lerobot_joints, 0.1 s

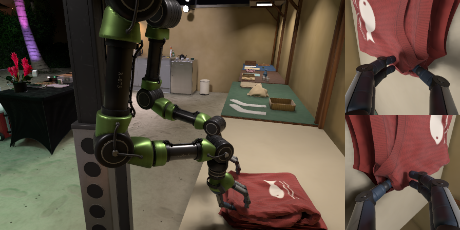R joints -27 -16 101 0 -85 27, 408 -99 879, 64 0 -77, 77 0 64, 27, tips 0 -23 145, 12 21 146, -12 21 147. L joints -25 -17 102 0 -84 25, 406 111 877, 64 0 -77, -77 0 -64, 29, tips 0 24 146, 12 -22 147, -12 -22 147. Torso joints 793. Base. Camera 250 -807 1448, -12 94 -32, 99 12 1
{"right_j1.pos": -26.9, "right_j2.pos": -16.4, "right_j3.pos": 101.1, "right_j4.pos": 0.2, "right_j5.pos": -84.7, "right_j6.pos": 26.8, "right_grip.pos": 22, "right_thumb_x.pos": 0.0, "right_thumb_y.pos": -23.3, "right_thumb_z.pos": 145.4, "right_index_x.pos": 11.5, "right_index_y.pos": 21.3, "right_index_z.pos": 146.4, "right_middle_x.pos": -11.5, "right_middle_y.pos": 21.1, "right_middle_z.pos": 146.5, "left_j1.pos": -25.2, "left_j2.pos": -17.5, "left_j3.pos": 101.6, "left_j4.pos": -0.1, "left_j5.pos": -84.2, "left_j6.pos": 25.4, "left_grip.pos": 23, "left_thumb_x.pos": 0.0, "left_thumb_y.pos": 23.6, "left_thumb_z.pos": 145.6, "left_index_x.pos": 11.5, "left_index_y.pos": -22.0, "left_index_z.pos": 146.7, "left_middle_x.pos": -11.5, "left_middle_y.pos": -22.1, "left_middle_z.pos": 146.5, "t1.pos": 793.2, "forward.pos": 0.0, "left.pos": 0.0, "turn_left.pos": 0.0}

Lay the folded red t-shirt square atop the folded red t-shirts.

{"right_j1.pos": -27.0, "right_j2.pos": -16.6, "right_j3.pos": 101.6, "right_j4.pos": 0.1, "right_j5.pos": -85.0, "right_j6.pos": 26.9, "right_grip.pos": 28, "right_thumb_x.pos": 0.0, "right_thumb_y.pos": -28.2, "right_thumb_z.pos": 145.3, "right_index_x.pos": 11.5, "right_index_y.pos": 25.3, "right_index_z.pos": 146.4, "right_middle_x.pos": -11.5, "right_middle_y.pos": 25.1, "right_middle_z.pos": 146.5, "left_j1.pos": -25.3, "left_j2.pos": -17.6, "left_j3.pos": 102.1, "left_j4.pos": -0.1, "left_j5.pos": -84.5, "left_j6.pos": 25.5, "left_grip.pos": 27, "left_thumb_x.pos": 0.0, "left_thumb_y.pos": 26.6, "left_thumb_z.pos": 145.6, "left_index_x.pos": 11.5, "left_index_y.pos": -25.3, "left_index_z.pos": 146.7, "left_middle_x.pos": -11.5, "left_middle_y.pos": -25.4, "left_middle_z.pos": 146.5, "t1.pos": 793.2, "forward.pos": 0.1, "left.pos": 0.1, "turn_left.pos": 0.0}
